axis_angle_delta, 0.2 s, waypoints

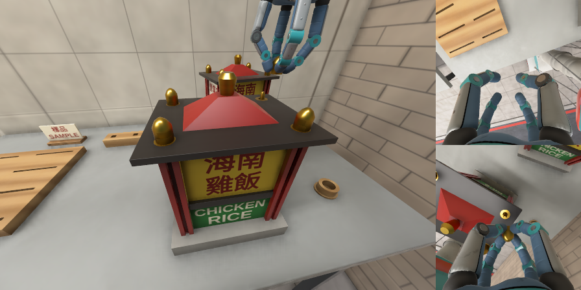R 409 -143 280, -2 7 -100, -24 -97 -6, 12, tips 0 -13 122, 13 0 120, 0 13 122, -14 0 120. L 266 400 317, -1 0 -100, 44 -90 0, 38, tips 0 26 123, 26 0 123, 0 -26 123, -26 0 123. Base. Head -8 35. Camera 164 -12 308, 81 -11 -57, -14 -99 0

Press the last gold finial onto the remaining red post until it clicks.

right position: 0.7 1.2 0.5; rotation: -0.26 -0.96 -0.13 0.4; gripper: 0.0; thumb: 0.0 1.3 -0.7; index: -1.3 0.0 -0.8; middle: 0.0 -1.8 -1.1; ring: 1.2 0.0 -0.6
left position: 0.0 0.0 0.0; thumb: 0.0 0.0 0.0; index: 0.0 0.0 0.0; middle: 0.0 0.0 0.0; ring: -0.1 0.0 0.0
base: 0.1 0.0 0.0
head: 0.1 0.0
